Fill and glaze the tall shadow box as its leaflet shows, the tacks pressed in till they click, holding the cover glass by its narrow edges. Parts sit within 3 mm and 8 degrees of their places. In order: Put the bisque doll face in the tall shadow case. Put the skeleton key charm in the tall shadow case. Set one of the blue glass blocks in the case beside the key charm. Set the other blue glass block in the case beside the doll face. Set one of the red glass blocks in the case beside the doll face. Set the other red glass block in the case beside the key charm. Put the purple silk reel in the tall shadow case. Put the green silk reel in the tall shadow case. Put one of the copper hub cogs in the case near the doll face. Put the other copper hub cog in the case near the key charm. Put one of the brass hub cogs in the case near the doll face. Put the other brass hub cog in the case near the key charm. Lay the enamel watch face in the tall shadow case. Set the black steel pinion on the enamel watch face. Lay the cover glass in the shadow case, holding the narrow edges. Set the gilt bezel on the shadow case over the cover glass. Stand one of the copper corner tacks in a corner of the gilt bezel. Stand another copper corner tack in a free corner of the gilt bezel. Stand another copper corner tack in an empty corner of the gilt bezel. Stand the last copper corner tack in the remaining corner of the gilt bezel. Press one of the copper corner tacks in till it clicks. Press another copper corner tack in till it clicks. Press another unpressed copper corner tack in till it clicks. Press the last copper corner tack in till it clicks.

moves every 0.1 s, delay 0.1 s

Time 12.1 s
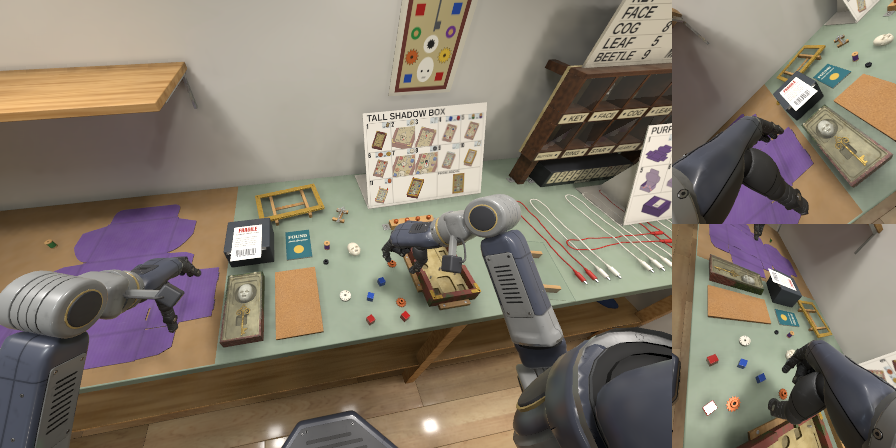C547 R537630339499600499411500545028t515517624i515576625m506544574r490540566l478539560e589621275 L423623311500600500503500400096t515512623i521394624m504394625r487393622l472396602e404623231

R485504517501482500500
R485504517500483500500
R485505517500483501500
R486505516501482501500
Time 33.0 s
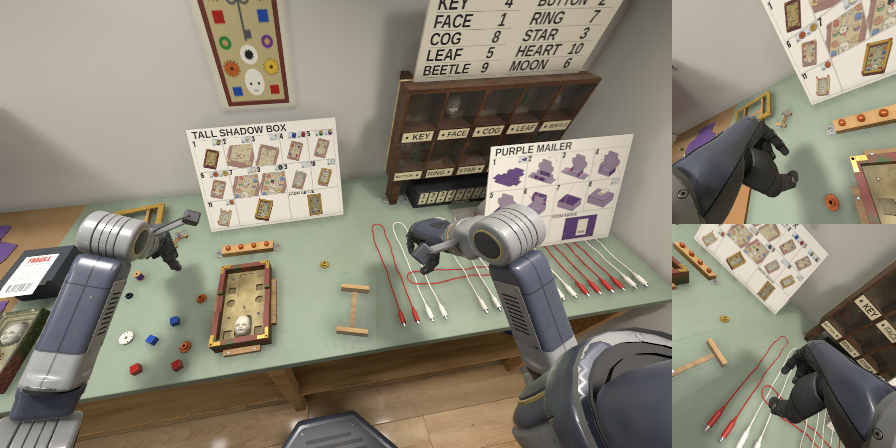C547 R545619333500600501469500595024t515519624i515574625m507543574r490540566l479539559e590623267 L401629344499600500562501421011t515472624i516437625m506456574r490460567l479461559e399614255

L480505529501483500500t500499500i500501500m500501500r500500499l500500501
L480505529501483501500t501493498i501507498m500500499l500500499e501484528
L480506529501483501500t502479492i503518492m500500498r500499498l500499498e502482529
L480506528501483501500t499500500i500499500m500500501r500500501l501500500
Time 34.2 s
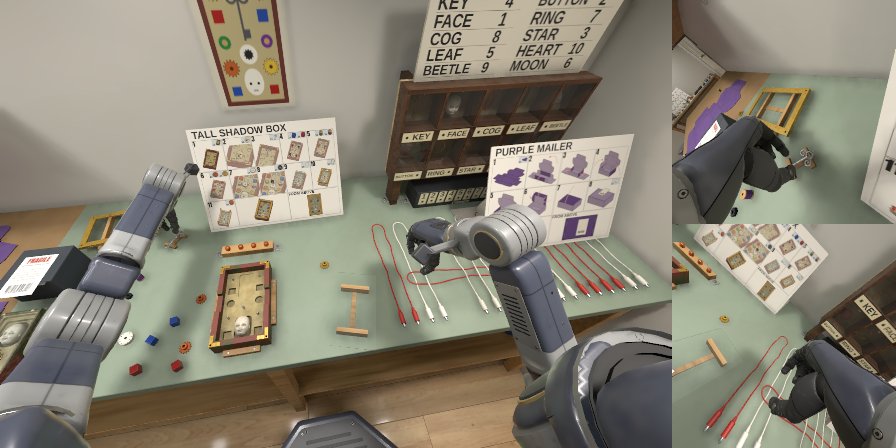C547 R545620333500600501469500595024t515519624i515574625m507543574r490540566l479539559e590623266 L381643373498600500595502469006t515468624i515438625m506456574r490460566l478461560e408597285

L500503499
L500501499
hold
hold
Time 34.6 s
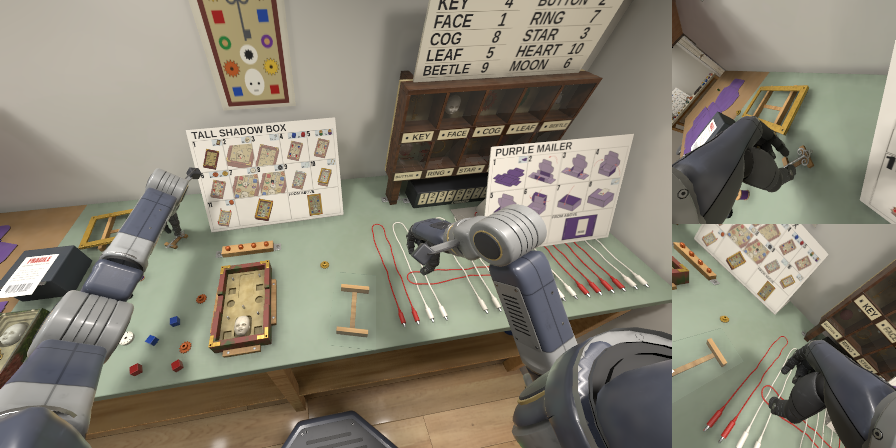C547 R545620333500600500469500595024t515519624i515574625m507543574r490540566l479539559e590623266 L380644374498600500595502469006t515468624i515438625m506456574r490460566l478461560e408597285

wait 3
L499503499
L498507499
L498509499500501500500
L498510499
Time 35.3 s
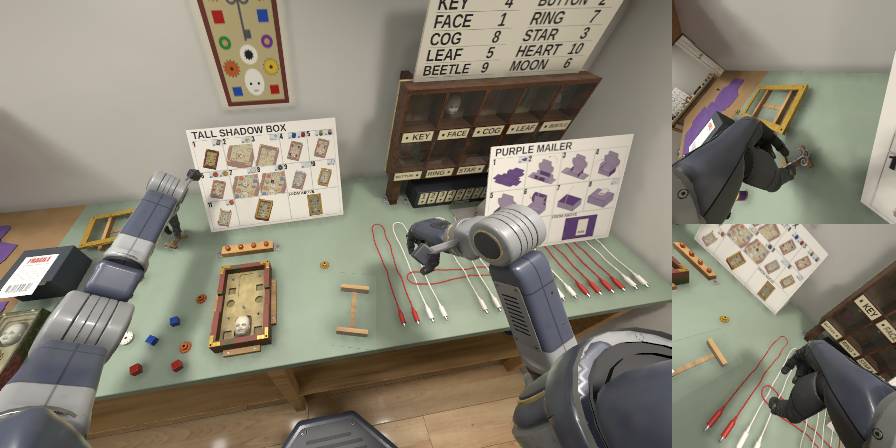C547 R545620333500600501469500595024t515519624i515574625m507543574r490540566l479539559e590623266 L380646374498600500595502469006t515468624i515438625m506456574r490460566l478461560e409598285

L498510499
L499508499
L501505500
L501502499
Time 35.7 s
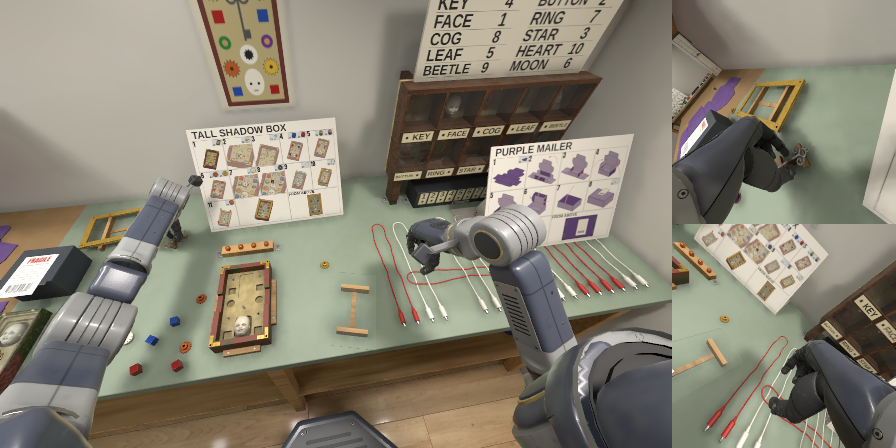C547 R545620333500600501469500595024t515519624i515574625m507543574r490540566l479539559e590623266 L379651374498600500595502468006t515468624i515438625m506456574r490460566l478461560e410599285

L500500499
hold
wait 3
Lt500495500i501505500
hold
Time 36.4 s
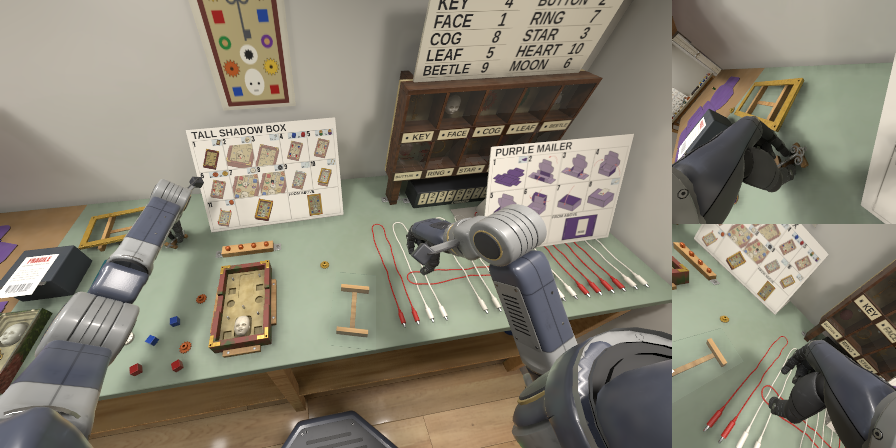C547 R545620333500600500469500595024t515519624i515574625m507543574r490540566l479539559e590623266 L379651374498600500595502468005t515468624i516439626m506456574r490460566l478461560e410599285

Lt500495500
Lt500495500i500505500
Lt500496500i500505500
Lt500496500i500505500
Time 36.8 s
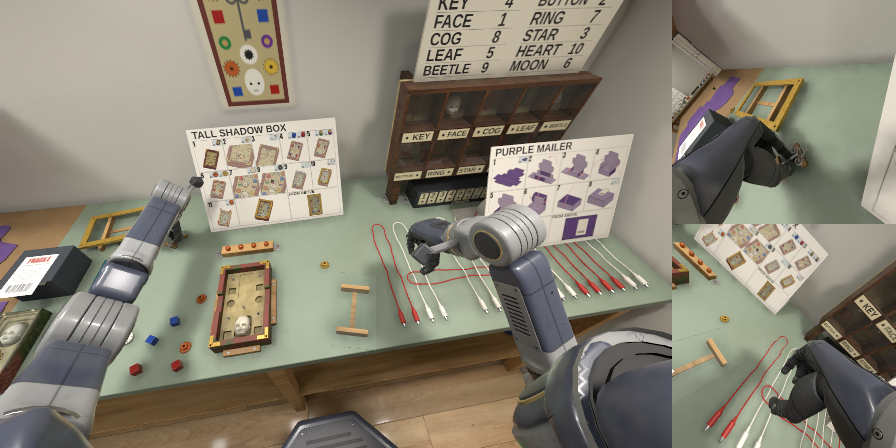C547 R545620333500600500469500595024t515519624i515574625m507543574r490540566l479539559e590623266 L379651374498600500595502468000t515462625i516444626m506456574r490460566l478461560e410599285

Lt500497499i501504499
Lt500493497i501507497m500500497r500500497l501500498
hold
Lt501490497i502509497m500500497r500500497l501499497
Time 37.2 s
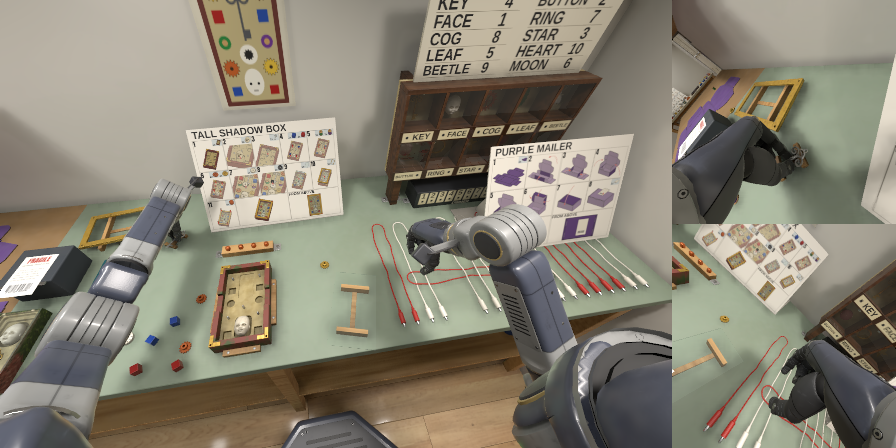C547 R545620333500600500469500595024t515519624i515574625m507543574r490540566l479539559e590623266 L379651374498600500595502468000t515461624i516445626m506456572r490460564l479461558e410599285

Lm500500497r500500497l501500497
Li501509497m500500497r500500497
Lm500500497r500500497l500500498
L500497498m500500497r500500497l500500498
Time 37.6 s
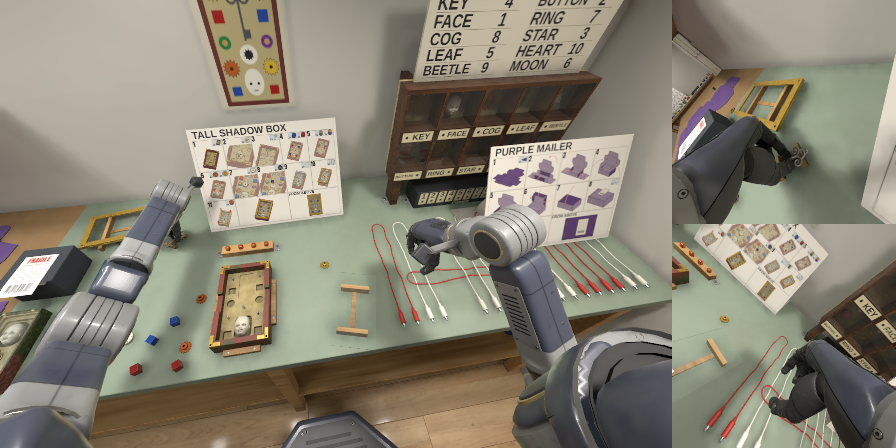C547 R545620333500600501469500595024t515519624i515574625m507543574r490540566l479539559e590623266 L379651374498600500595502468000t515461624i516446626m506456568r490460561l479460555e410599285

L500492498
L500484499m500500497r500499498l500499498
L501474499e493491501
L507470495501499500500
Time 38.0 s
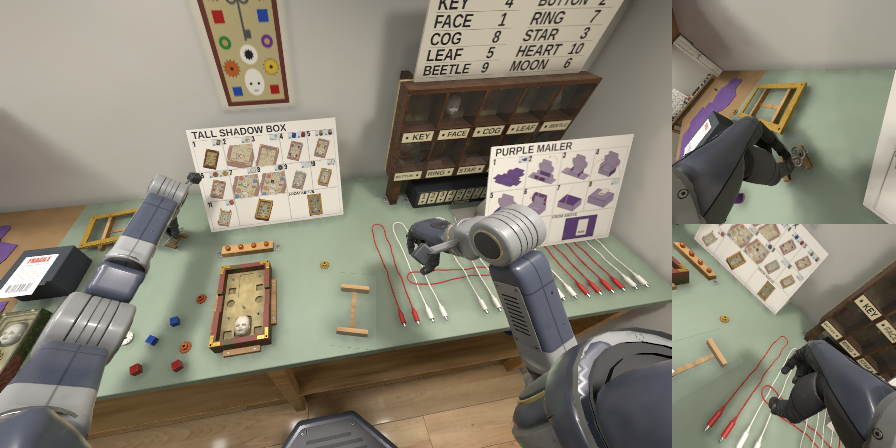C547 R545619333500600500469500595024t515519624i515574625m507543574r490540566l479539559e590623266 L380642373498600501595502468000t515461624i516446626m506456565r490459558l478459553e408597285

L516473488500496499500m500499499r500499499l500499499
L528481481500494499500
L537492475500492500500
L543499472499490500500
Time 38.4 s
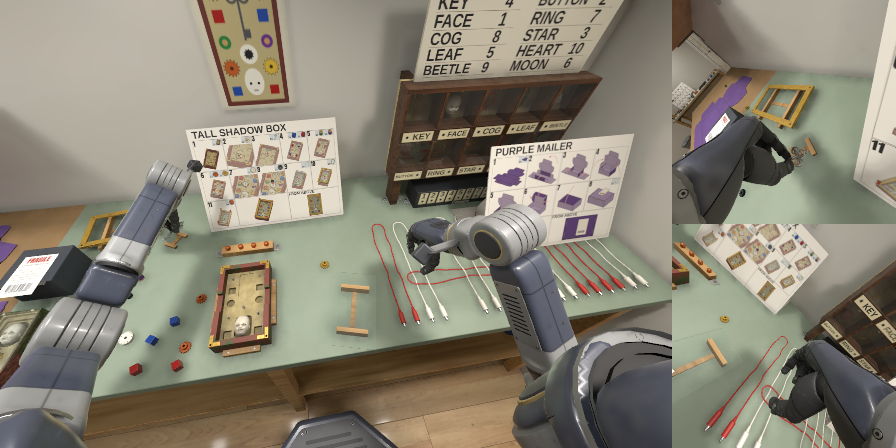C547 R545619333500600500469500595024t515519624i515574625m507543574r490540566l479539559e590623267 L393636365498600501598502478000t515461624i516446626m506455565r490459558l478459552e407601282

L545500471499490500500
L545500471499490500500e513512498
L546501471499490500500e514510500
L538500475499491500500e510505502
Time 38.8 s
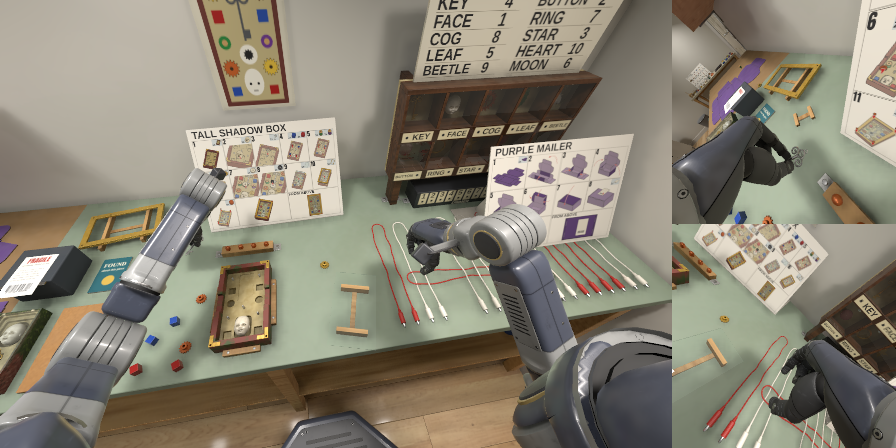C547 R545620333500600500469500595024t515519624i515574625m507543574r490540566l479539559e590623266 L411636354498600501600502491000t515461624i516446626m506455564r490459557l478459552e413607280

L525500484500494499500e499495504
L519498494e481473510
L513500493499498499500e469453514
L508501488499496500500e478462510
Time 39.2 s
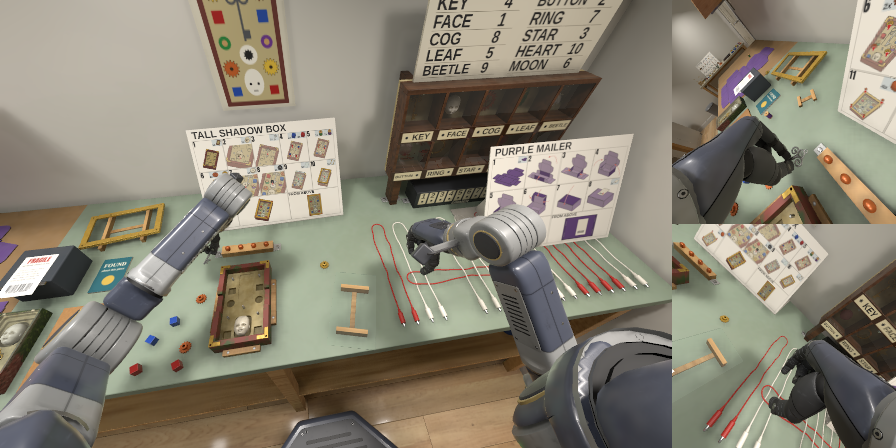C547 R545620333500600500469500595024t515519624i515574625m507543574r490540566l479539559e590623266 L420636349498600500600502498000t515461624i516446626m506455564r490459557l478459552e406597284

L509501488499496500500e493481506
L513500490499497499500e498486507
L520499488500496499500e499477512
L532499480500493500500e503464518
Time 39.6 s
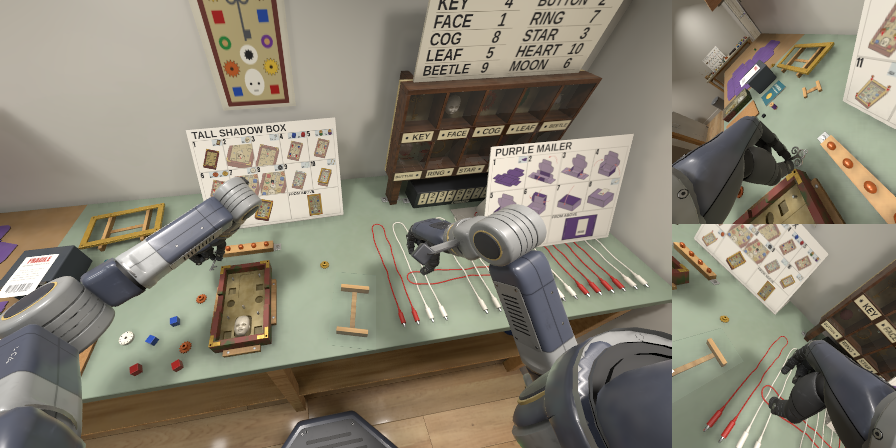C547 R545619333500600501469500595024t515519624i515574625m507543574r490540566l479539559e590623267 L426636345498600500600502503000t515461624i516446626m506455565r490459557l478459552e403588287

L539501474499491500500e511465521
L539505473499491500500e516475519
L531511479500493499500e516487514
L517519489500496499500e513495509
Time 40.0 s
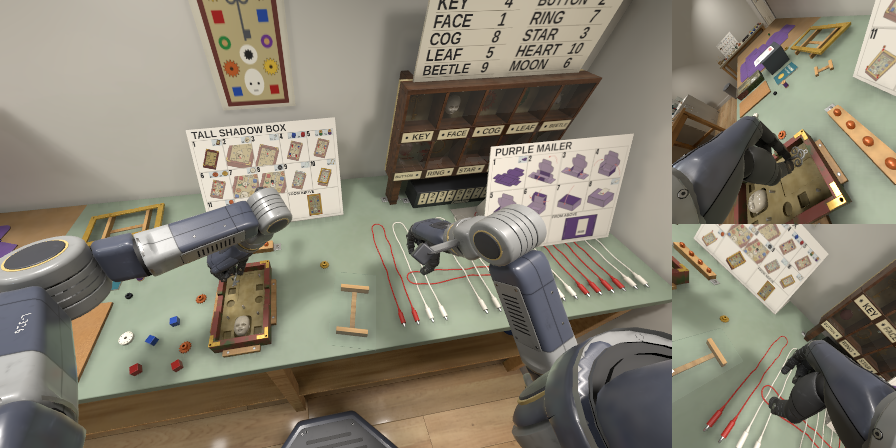C547 R545619333500600500469500595024t515519624i515574625m507543574r490540566l479539559e590623267 L442639334498600500599502516000t515461624i516446626m506455565r490459557l478459552e409576295

L506521496e508497505
L501515499e504497503
L499508499e502496502
Le502496502
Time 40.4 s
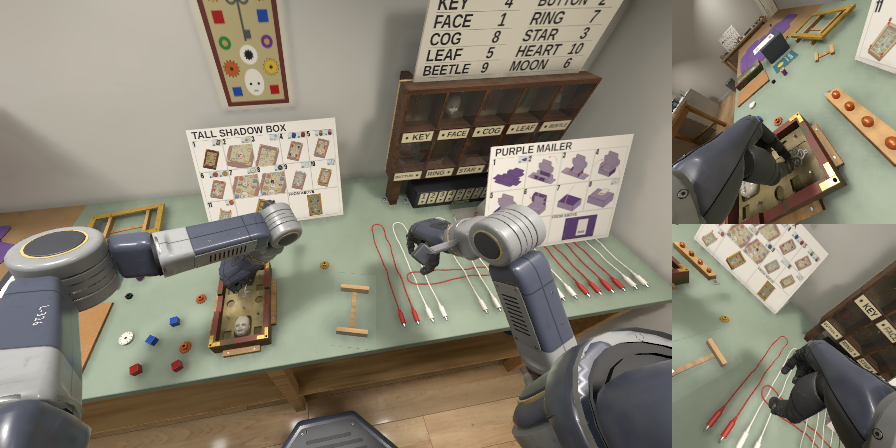C547 R545620333500600500469500595024t515519624i515574625m507543574r490540566l479539559e590623266 L444646333498600499599502517000t515461624i516446626m506455565r490459557l478459552e411575297

L500500499t502491497r500499500
Le502497502
hold
hold
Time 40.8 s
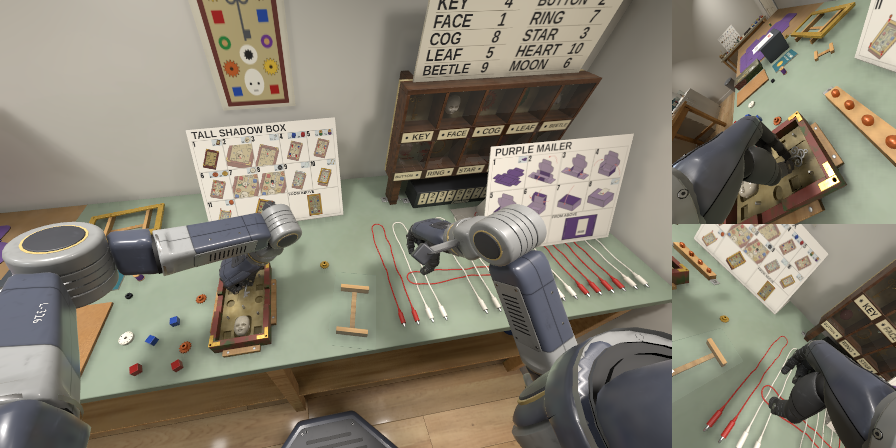C547 R545619333500600500469500595024t515519624i515574625m507543574r490540566l479539559e590623267 L443646333498600499599502517000t515461624i516446626m506455565r490458557l478459552e411573297

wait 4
L499500499
hold
hold
hold
L499499499500499500500
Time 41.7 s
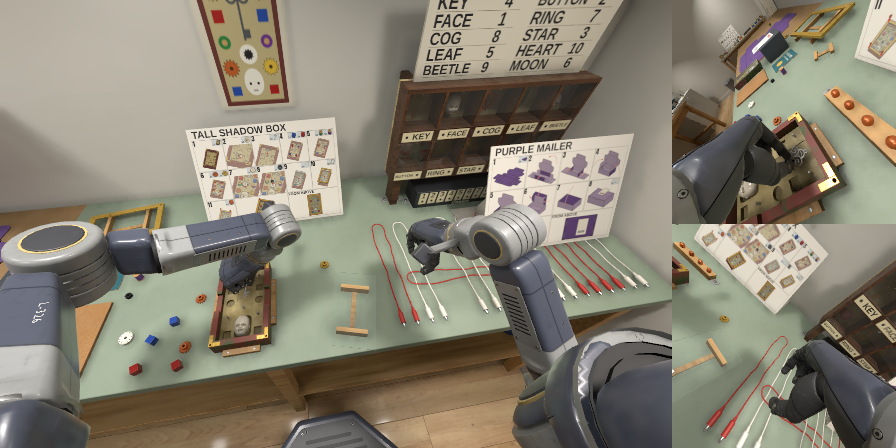C547 R545619333500600500469500595024t515519624i515574625m507543574r490540566l479539559e590623267 L443646333498600499599502517000t515461624i516446626m506455565r490458557l478459552e411573297

hold
L499500499500498501500
hold
L499499499499498501500e505498503
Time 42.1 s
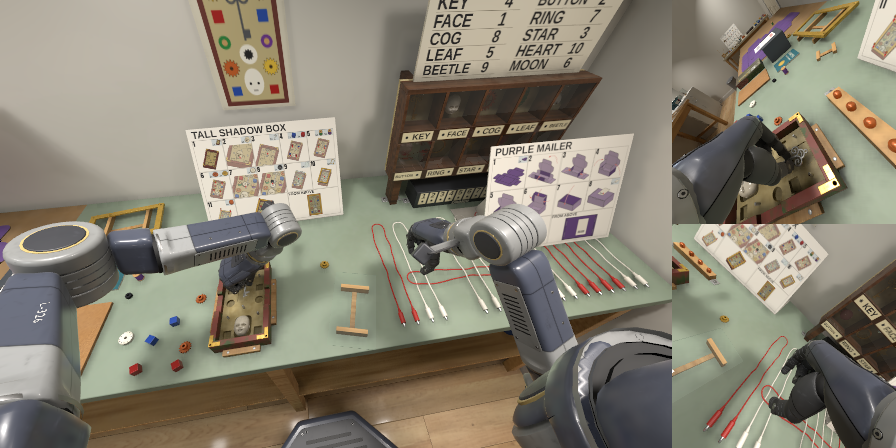C547 R545619333500600500469500595024t515519624i515574625m507543574r490540566l479539559e590623267 L443646333497600499598503520000t515461624i516446626m506455565r490458557l478459552e412574297

L499499498499497502500e506495504
L499499499500497502500e504493503
L498499499500497501500e504494503
L499501499e503497502
